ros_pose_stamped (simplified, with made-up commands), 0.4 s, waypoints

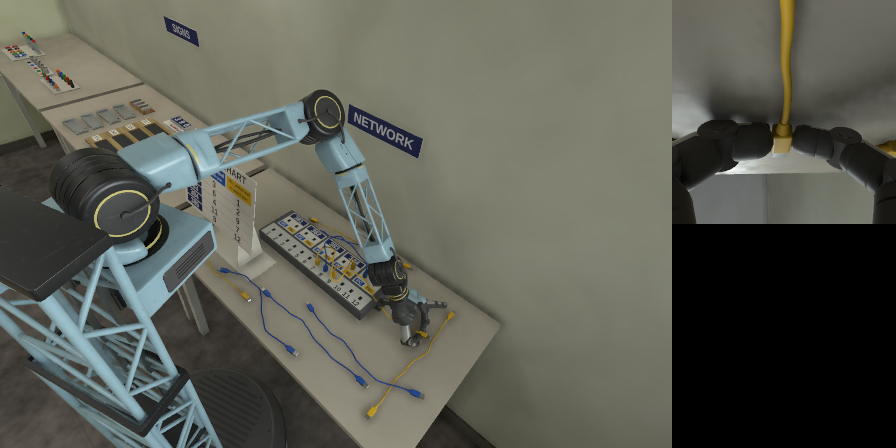R 446 -613 8, 1 -56 -83, 99 -13 10, 12, tips 0 -20 157, 30 122 159, 0 16 160, -30 120 161. Base. Camera -250 -558 1050, 68 26 -69, 41 -91 6
pose: {position: {x: 0.4462, y: -0.6134, z: 0.0076}, orientation: {x: 0.729, y: 0.618, z: -0.188, w: 0.227}}
gripper: {position: 0.0120}
thumb: {thumb_x: 0.0000, thumb_y: -0.0197, thumb_z: 0.1569}
index: {index_x: 0.0303, index_y: 0.1217, index_z: 0.1594}
middle: {middle_x: 0.0000, middle_y: 0.0155, middle_z: 0.1601}
ring: {ring_x: -0.0303, ring_y: 0.1204, ring_z: 0.1608}
base: {forward: 0.0000, left: 0.0000, turn_left: 0.000}

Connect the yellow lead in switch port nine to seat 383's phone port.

pose: {position: {x: 0.4451, y: -0.6157, z: 0.0062}, orientation: {x: 0.719, y: 0.599, z: -0.230, w: 0.267}}
gripper: {position: 0.0112}
thumb: {thumb_x: 0.0000, thumb_y: -0.0199, thumb_z: 0.1575}
index: {index_x: 0.0303, index_y: 0.1199, index_z: 0.1610}
middle: {middle_x: 0.0000, middle_y: 0.0143, middle_z: 0.1596}
ring: {ring_x: -0.0303, ring_y: 0.1206, ring_z: 0.1612}
